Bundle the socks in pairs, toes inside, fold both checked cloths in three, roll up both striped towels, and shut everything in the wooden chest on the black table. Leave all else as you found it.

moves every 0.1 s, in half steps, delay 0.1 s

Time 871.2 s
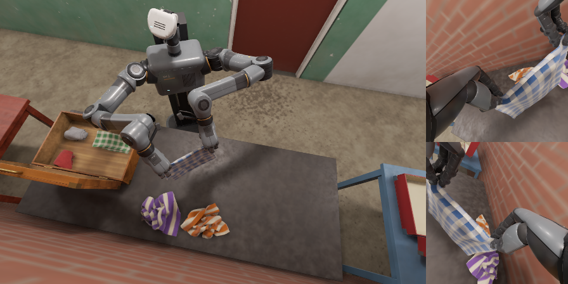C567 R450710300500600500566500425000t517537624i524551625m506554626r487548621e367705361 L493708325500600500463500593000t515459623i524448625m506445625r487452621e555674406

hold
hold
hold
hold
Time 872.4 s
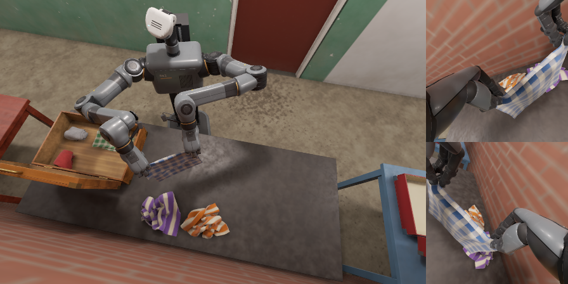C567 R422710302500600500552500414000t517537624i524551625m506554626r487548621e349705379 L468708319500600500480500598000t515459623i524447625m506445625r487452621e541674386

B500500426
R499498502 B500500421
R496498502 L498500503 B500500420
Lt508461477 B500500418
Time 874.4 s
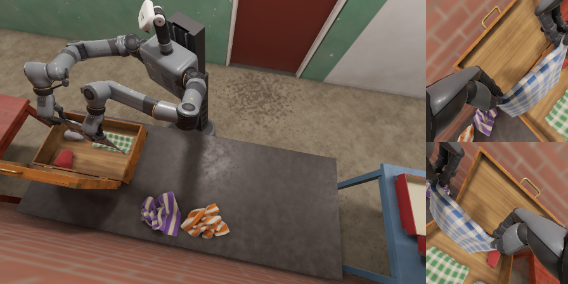C567 R325710358500600500483500401000t516536624i524551625m506554626r487548621e320705461 L372708341500600500549500587000t515459623i524448625m506445625r487452621e474674344

hold
hold
hold
hold
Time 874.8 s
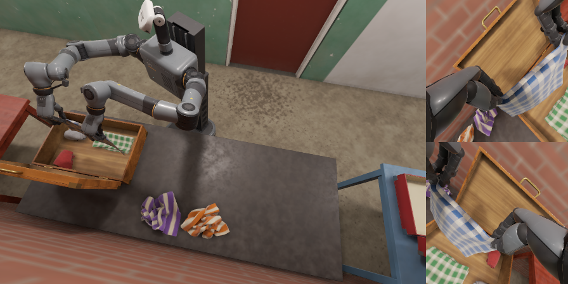C567 R325710358500600500483500401000t516536624i524551625m506554626r487548621e320705461 L372708341500600500549500587000t515459623i524448625m506445625r487452621e474674344

hold
hold
hold
hold
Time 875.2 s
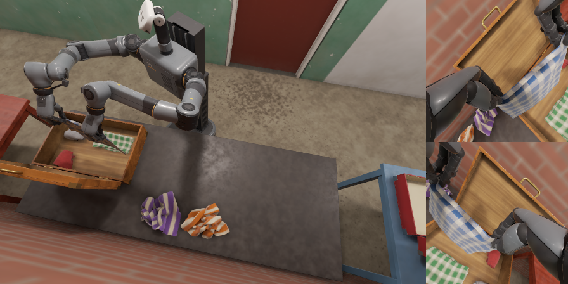C567 R325710358500600500483500401000t516536624i524551625m506554626r487548621e320705461 L372708341500600500549500587000t515459623i524448625m506445625r487452621e474674344

hold
hold
hold
hold
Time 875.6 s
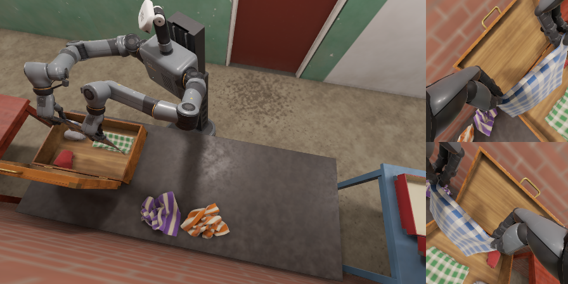C567 R325710358500600500483500401000t516536624i524551625m506554626r487548621e320705461 L372708341500600500549500587000t515459623i524448625m506445625r487452621e474674344

hold
hold
hold
hold
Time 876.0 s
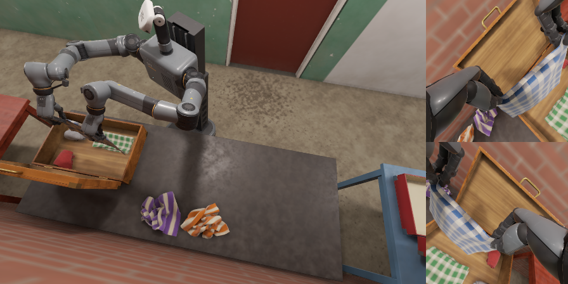C567 R325710358500600500483500401000t516536624i524551625m506554626r487548621e320705461 L372708341500600500549500587000t515459623i524448625m506445625r487452621e474674344

R483510499500494500500 L485510509500494500500
R465520495500488500500 L469520516500488500500
R455526495500486500500 L460526522500486500500
R453526495500486500500 L460526522500486500500
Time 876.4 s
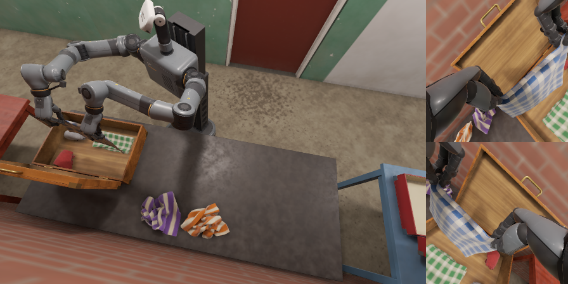C567 R319713357500600500490500401000t516537624i524551625m506554626r487548621e320706461 L367712344500600500543500590000t515459623i524448625m506445625r487452621e467674344

R455524495500486500500 L464526520500486500500
R463524496500486500500 L469526519500488500500
R478536498 L482538513500492500500
R493550499 L492552507
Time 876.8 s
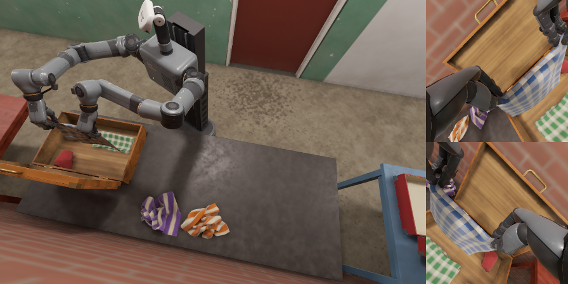C567 R311720356500600500499500400000t516537624i524551625m506554626r487548621e320709461 L360718347500600500535500594000t515459623i524448625m506445625r487452621e458676346

R500558503 L500558503e498516493
R502556501 L503558502e499514494
R502556501 L503556502
R500558503 L500558503
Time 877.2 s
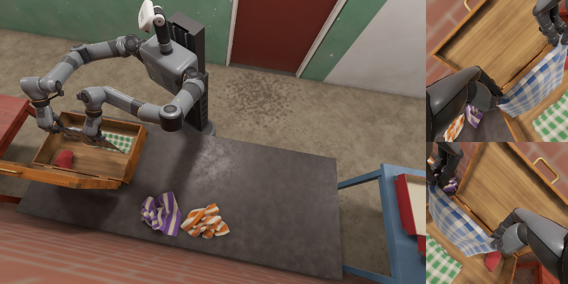C567 R311732357500600500499500400000t516537624i524551625m506554626r487548621e320715464 L360731348500600500535500594000t515459623i524448625m506445625r487452621e457680344

R500558503 L500558503
R500554503 L500556503
R502542507 L503542505
R503528510 L503528510
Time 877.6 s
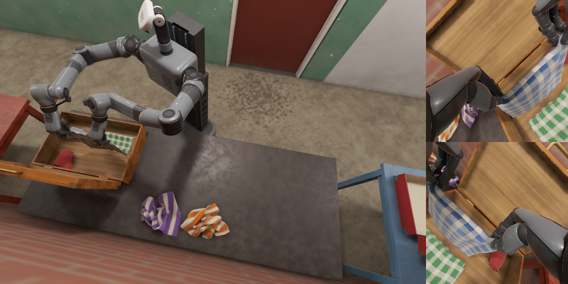C567 R311744357500600500499500400000t516537624i524551625m506554626r487548621e320720467 L360742348500600500535500594000t515459623i524448625m506445625r487452621e456685343

R501522511 L503522512
R501522511 L503522512
R501522511 L503524510
R503522510e499502517 L504524511e494502501
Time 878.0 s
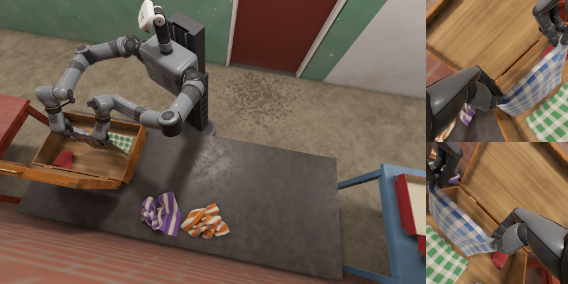C567 R312749360500600500499500400000t516537624i524551625m506554626r487548621e320722470 L360747351500600500535500594000t515459623i524448625m506445625r487452621e455688342

R505520517 L503522518
R506520525 L506518525
R505518529 L506518528
R503518528 L506518528
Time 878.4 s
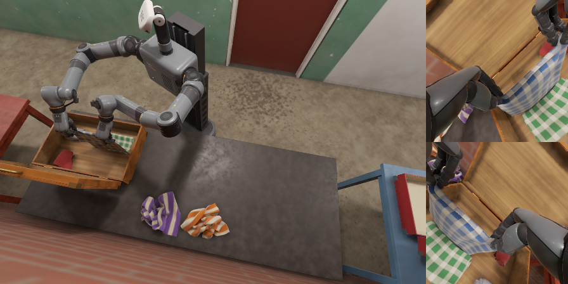C567 R313753365500600500499500400000t516537624i524551625m506554626r487548621e320722476 L361752356500600500535500594000t515459623i524448625m506445625r487452621e454688343

R504520527 L506520528
R504520527 L506520525
R506520528 L506520528
R506518528 L506518528
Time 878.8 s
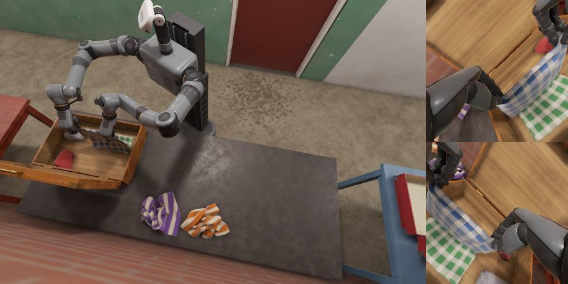C567 R314757370500600500499500400000t516537624i524551625m506554626r487548621e320723483 L362756361500600500535500594000t515459623i524448625m506445625r487452621e451690343

R504520527 L506520528
R504522527 L506524525
R506526525 L506524525
R506526525 L504524527
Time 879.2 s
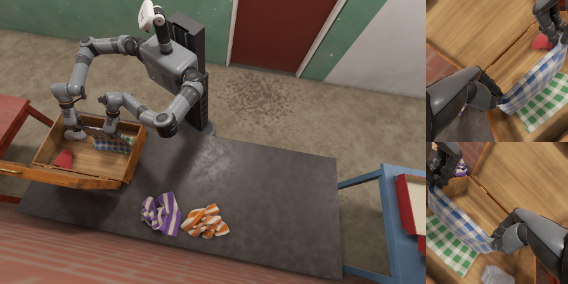C567 R315762376500600500499500400000t516537624i524551625m506554626r487548621e321723489 L363761367500600500535500594000t515459623i524448625m506445625r487452621e449693344

R504524527 L504524527e484504508
R504522527 L506524528
R504524527 L506524528
R504524527 L506524525
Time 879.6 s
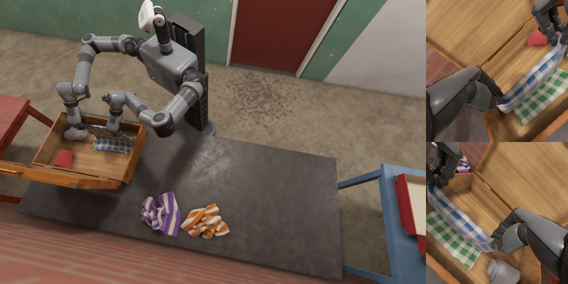C567 R316767382500600500499500400000t516537624i524551625m506554626r487548621e323722495 L364766373500600500535500594000t515459623i524448625m506445625r487452621e446695345

R506526525e506488528 L506524525
R506524525 L506524525
R504524527 L506524528
R504524527 L506524528
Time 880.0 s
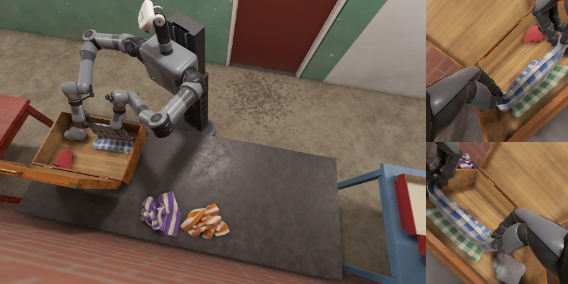C567 R317773387500600500499500400000t516537624i524551625m506554626r487548621e324720501 L365771378500600500535500594000t515459623i524448625m506445625r487452621e442698346

R504524527 L504524527
R504522524 L505524522
R503514515 L504514514
R502506504
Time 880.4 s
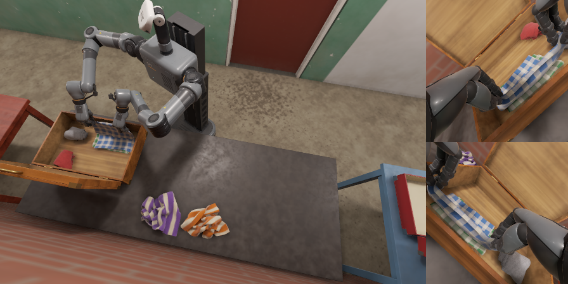C567 R318777392500600500499500400000t516537624i524551625m506554626r487548621e325719505 L366776383500600500535500594000t515459623i524448625m506445625r487452621e439701347

L500500500
L500500500
hold
hold
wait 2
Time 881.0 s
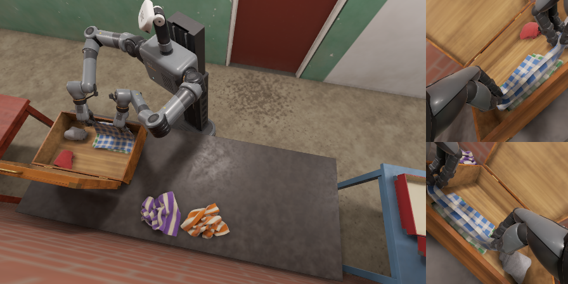C567 R318777392500600500499500400000t516537624i524551625m506554626r487548621e325719505 L366776383500600500535500594000t515459623i524448625m506445625r487452621e439701347

R499500494 L501500496501500498500
R500502490503500500500 L501502493503500500500
R501502486506500499500 L502504491506500499500
R501502486506500499500 L503504490
R501502486 L503502490504500498500
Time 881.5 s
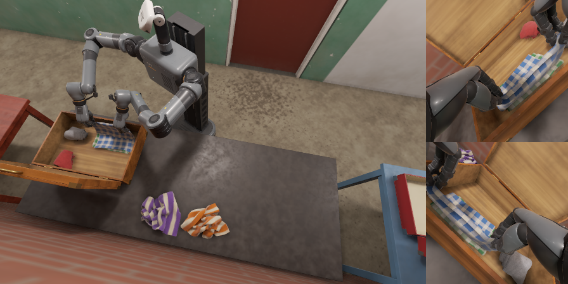C567 R318778390500600503499503400000t516537624i524551625m506554626r487548621e324722501 L366776382500600503535497594000t515459623i524448625m506445625r487452621e441701346

R500504487504500498500 L502502491506500499500
R500502487506500499500 L501502493506500499500
R501502486506500499500 L502502491504500498500
R501502486 L503502490504500498500
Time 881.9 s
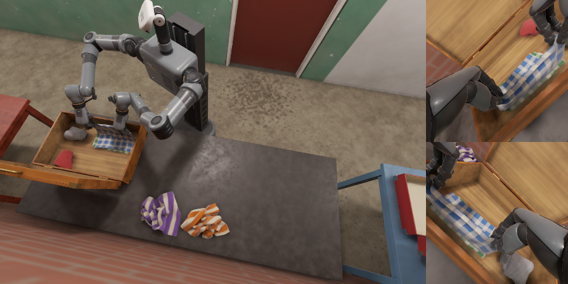C567 R318778387501600506499506400000t516537624i524551625m506554626r487548621e323724497 L367777380501600506535494594000t515459623i524448625m506445625r487452621e443701345

R501504486504500498500 L502504491506500499500
R500508484508500499500 L502510488507500501500
R498514483510500500500 L500514484508500499500e513502493
R499518482511500499500 L501518483512500497500
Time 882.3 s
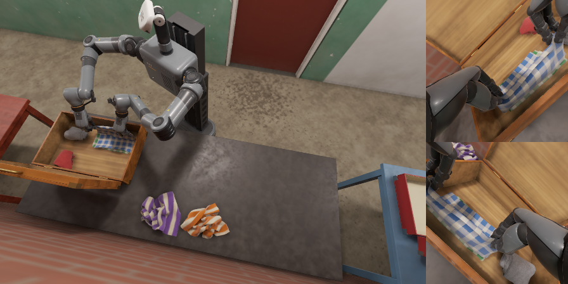C567 R318780384502599511499511401000t516537624i524551625m506554626r487548621e323727491 L367778378502599511535489593000t515459623i524448625m506445625r487452621e446702344

R499518482511500499500 L501518483512500497500
R499518482511500499500 L501518483511500499500
R499516482510500497500 L501518483511500499500m500515492
R499516482510500497500 L502518484512500497500
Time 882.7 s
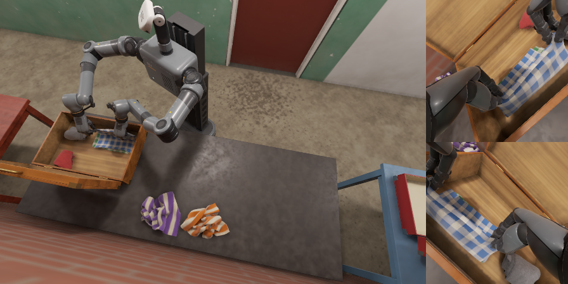C567 R318784380503598519499519402000t516537624i524551625m506554626r487548621e322730483 L367782375503598519535481592000t515459623i524448625m506445625r487452621e449704342

R499518482511500499500 L501518483512500497500
R499518482511500499500 L500518484511500499500
R499518482512500497500 L500518484511500499500
R501518483512498497500 L501516483511500499500
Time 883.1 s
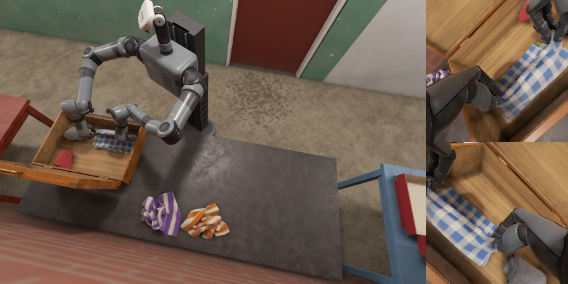C567 R318788377505596527499528404000t516537624i524551625m506554626r487548621e322732475 L367786371505596528534472590000t515459623i524448625m506445626r487452621e452707341

R499516482511498499500 L501518483511500499500
R499518482511500499500 L501518483512500497500
R499518479512500497500 L500518484512500497500
R499520479514500498500 L499520482514500498500
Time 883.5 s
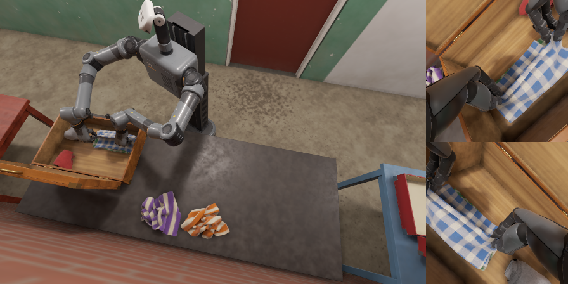C567 R318791373507593536500536407000t516537624i524551625m506554626r487548621e324733465 L367790368507593536534464587000t514458623i524448625m506445626r487452621e454710340

R499520479514500498500 L499520482514500498500
R499520479514500498500 L498518480514500498500e500506500
R499518479512500497500 L499520482512500497500
R499520482512500497500 L499520482512500497500
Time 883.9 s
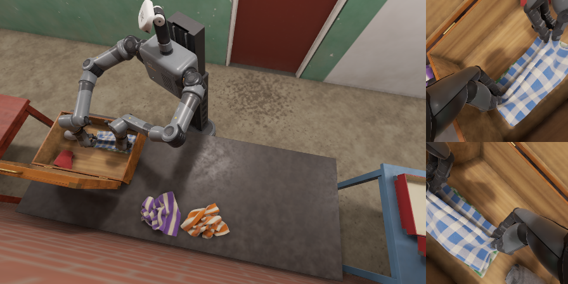C567 R317796369508588546501546411000t516537624i524551625m506554626r487548621e327733454 L367794364508589546533454583000t514458623i524448625m506444626r487452621e456711340

R498522480512500497500 L499520482514500498500
R499520479514500498500 L499518482514500498500
R501518480513500500500 L501518483512500497500
R502510488507498501500 L500512490507500498500
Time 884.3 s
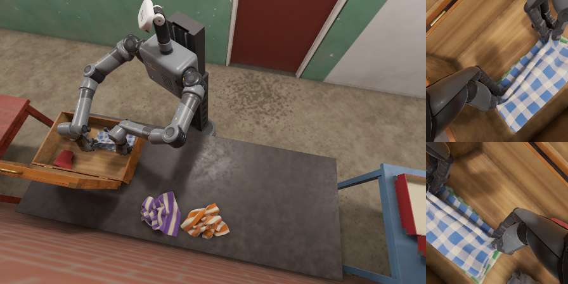C567 R317800365510583555502555416000t516536624i524551625m506554626r487548621e332734443 L366798361509583554532446578000t514458623i524447625m506444626r487452621e456715340

L500504497503500500500
R499500502
hold
hold
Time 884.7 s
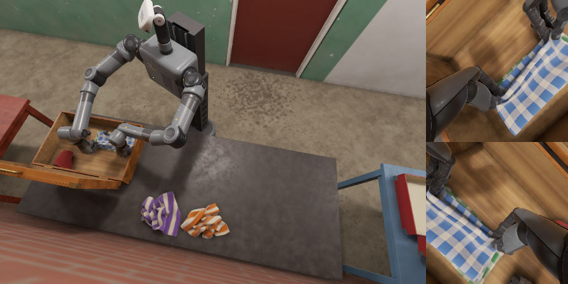C567 R317801364510582556502556417000t516536624i524551625m506554626r487548621e332733442 L366799360510582556532444576000t514458623i524447625m506444626r487452621e456715340

hold
hold
hold
hold
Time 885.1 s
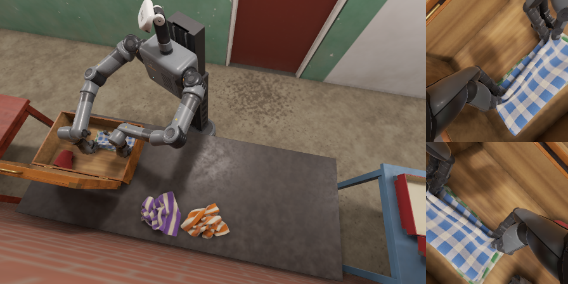C567 R317801364510582556502556417000t516536624i524551625m506554626r487548621e332734442 L366799360510582556532444576000t514458623i524447625m506444626r487452621e456715340

hold
hold
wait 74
R498502496510500497500 L499502494510500497500
R498504493517500495500 L500502487518500497500
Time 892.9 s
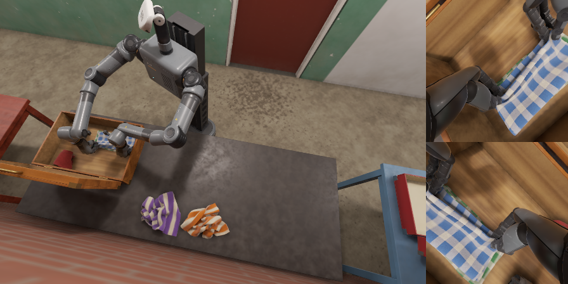C567 R317801364510581558503558419000t516537624i524551625m506554626r487548621e334733440 L366799360510581558531442575000t514458623i524447625m506444626r487452621e456716340

R499504489521500496500 L500504484521502496500
R497504490521500496500 L501504486519502495500
L501502493512500497500
R500498500504500501500
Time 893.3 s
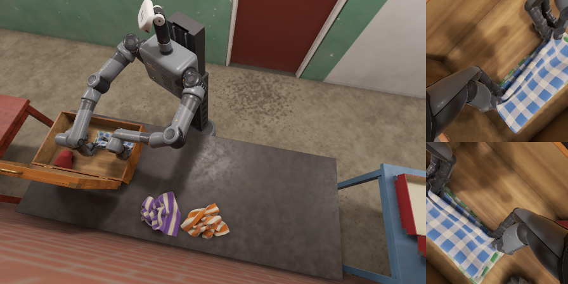C567 R317801362513572568504568427000t516537624i524551625m506554626r487548621e343730426 L366800357513572568530432567000t514458623i524447625m506444626r487452621e455718341

hold
L502498501
hold
hold
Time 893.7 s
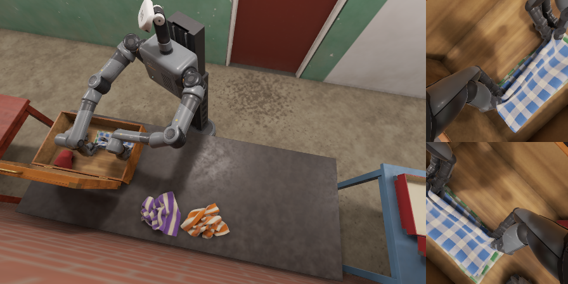C567 R316801362513572568504569427000t516537624i524551625m506554626r487548621e343730426 L366800357512572568530432567000t514458623i524447625m506444626r487452621e455718341

hold
R497498500492500501500t507539479i498477488m500487493r500501500 L500498500494500501500t508466481i498523489m500513493r500499500
R497496500486500502500t504523490i499491495m500496496r499507501 L498496499486500502500t505483492i499510495m500505496r499493500
R499496502485500503500t502501498i501508500m500506498r499514501 L498496499483500502500t503504499i501492500m500495498r499490500
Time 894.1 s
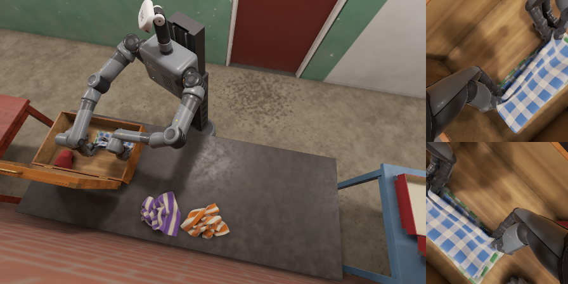C567 R316801362512575565503565424000t516537624i524552625m506555626r487549621e339731430 L366799357512575565530435570000t514458623i524447625m506444626r487451621e455717341

R500494500485500503500t501493500i501513500m500509499r499511500 L500498500485500503500t502512501i501489500m500492499r499486500
R501496498483500502500t501490500i501513499m500509499r499508499 L500496497483500505500t503514501i501488499m500492499r499489500
R501496498483500502500m500506500r499506499 L500494497483500505500m500495500
R500496500483500502500t500496501i500502500 L498496499483500502500t500504501i500498500e496484499
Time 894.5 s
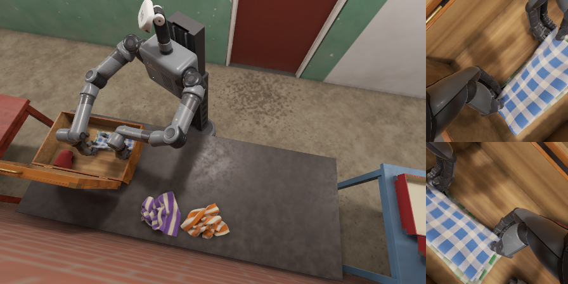C567 R316800361510583555502556417018t517530623i525565624m506564624r486562621e334733439 L366799356510583555532445577019t517471623i525435624m506435624r486437621e456715340

R500496500482500503500t500499500 L498498499483500502500m500501500
R499496494482502503500m500499500e484502533 L497498495482500503500
R499496489482502503500t500501500m500499501 L497496488481500505500t500499500
R498496486479500504500 L498498486481500505500
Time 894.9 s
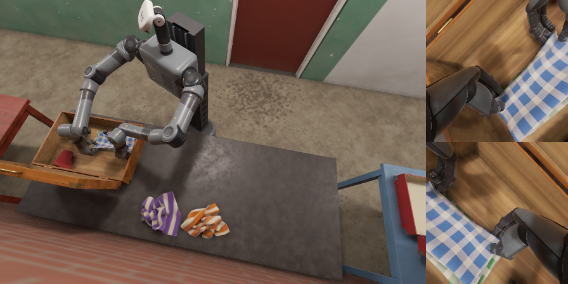C567 R316800360508590544501544410019t517529623i525564625m506564624r486565621e330734447 L365799354508590543533457584019t517471624i525436625m506436624r486436621e455712340

R498498486479500504500 L500498484479500504500
R496498486479500504500 L498498486479500504500
R498500486479500504500 L496498489480500502500
R497498485479500504500 L497500488480500502500
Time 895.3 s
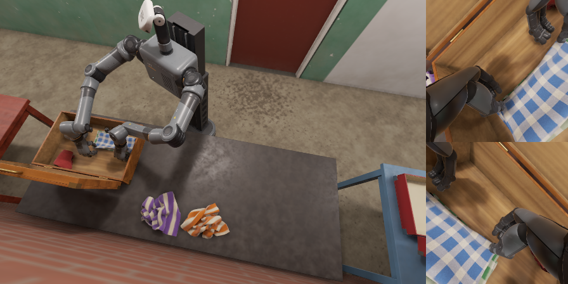C567 R316800356505596529500529404018t517530624i525564625m506564625r486565621e329737452 L365798351506595529534471589018t517471624i525436625m506436624r486436621e454712340

R496496486479500504500 L497496485479500504500
R497484485482500503500 L498486483481500505500
R497474485483500502500 L498474483483500505500
R497466482483500502500 L497466482485500503500
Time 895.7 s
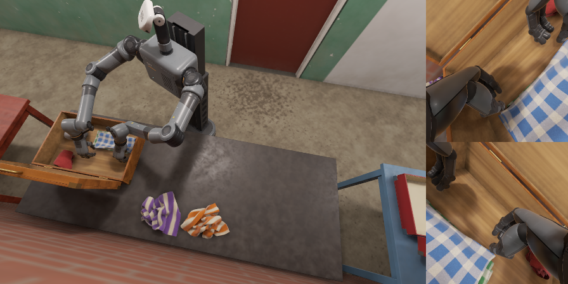C567 R315797352503599516500516401018t517530624i525564625m506564625r486565621e328738456 L364796347503599515535485593018t517471624i525436625m506436624r486436621e454710340

R497464485485500503500 L497464485485500503500
R498454493488500503500 L499454492489500501500e501468498
R499440502492500501500 L500442500492500501500
R501432506494500501500 L501432506494500501500
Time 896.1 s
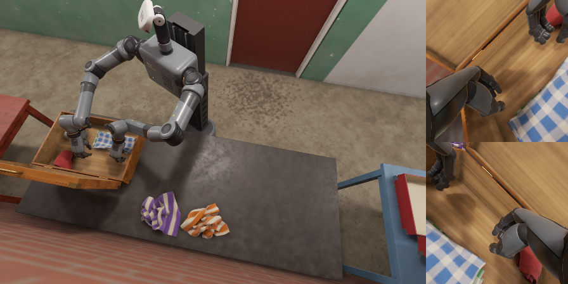C567 R314787350501600506500506400018t517530624i525564625m506564625r486565621e326736459 L364786344501600506535494594018t517471624i525436625m506436624r486436621e455704340

R502432507496500502500 L502432507494500501500
R503434505494500501500 L501434506494500501500
R501434506494500501500 L500434503494500501500e505460504
R501434506494500501500e487474513 L499432504494500501500
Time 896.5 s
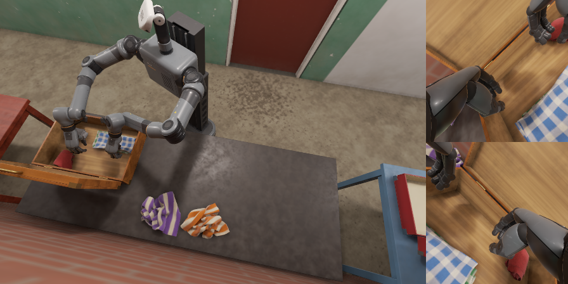C567 R315773351500600502499502400018t517530624i525564625m506564625r486565621e324732462 L364771345500600502535498594018t517471624i525436625m506436624r486436621e456697340

R501436506496500502500 L501436506496500499500
R502460504497500500500 L502462504
L502488501
R498500499 L500500497500500500500
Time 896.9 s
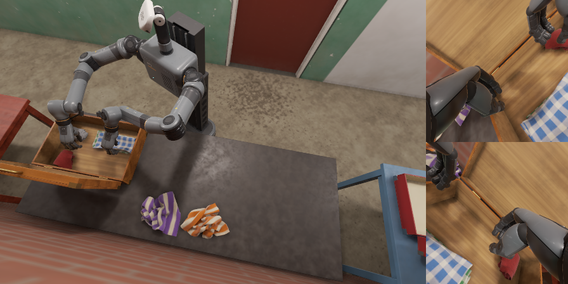C567 R315764352500600500499500400018t517530624i525564625m506564625r486565621e322728464 L364763346500600500535500594018t517471624i525436625m506436624r486436621e457693341

L498500499
hold
hold
hold
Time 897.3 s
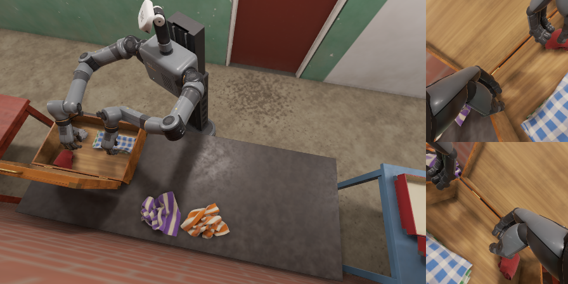C567 R315764352500600500499500400018t517530624i525564625m506564625r486565621e322728464 L364763346500600500535500594018t517471624i525436625m506436624r486436621e457692341

R501498498 L500500503
hold
R502500501 L500500500
hold
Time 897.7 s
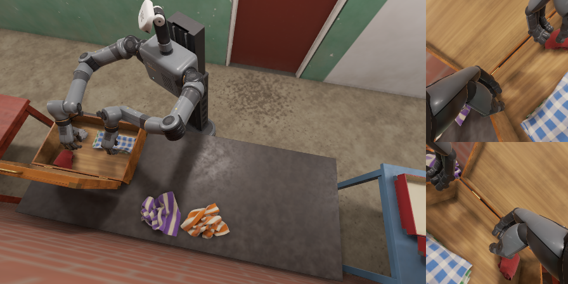C567 R315764351500600500499500400018t517530624i525564625m506564625r486565621e322728464 L364763346500600500535500594018t517471624i525436625m506436624r486436621e457693341

hold
R517490511500506500500t500495500i500505500m500505500r500505500 L520490488500512500500t500505500i500495500m500494500r500495500
R535480520500512500500t500489500i501510500m500511500r499510500 L538480474500524500500t500511500i501489500m500489500r499489500
R544472525500516500500t500487500i501512500m500513500r499512500 L549474470500530500500t500513500i501488500m500487500r499489500
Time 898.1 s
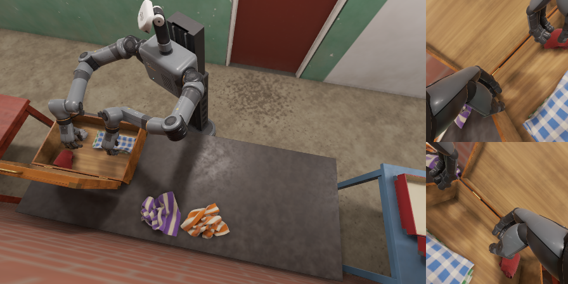C567 R318762354500600500495500400027t517526624i525568625m506568625r485569621e322728467 L367761343500600500543500590027t517475624i525431625m506431624r485431621e464691339

R546472526500516500500i501509500 L551474471500530500500i501491500r499491500
R543476526500514500500 L548474469500530500500
R541478525500514500500 L545476469500530500500
R541478525501514498500 L545476469500530500500e581484508
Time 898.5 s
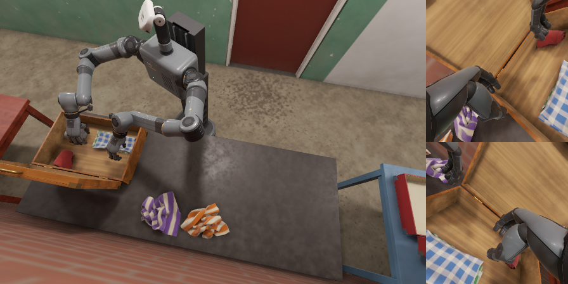C567 R328757359500600499484499401045t517516624i526577625m506577625r485577621e321727471 L378755337500600499562500578045t517484624i526423625m506422624r485423621e482689338

R543476524501514498500 L548476469502530501500e576482514
R544474525500514500500 L549474470502528501500
R540476524502514501500 L545478472500526500500
R524486514 L526486483500516500500
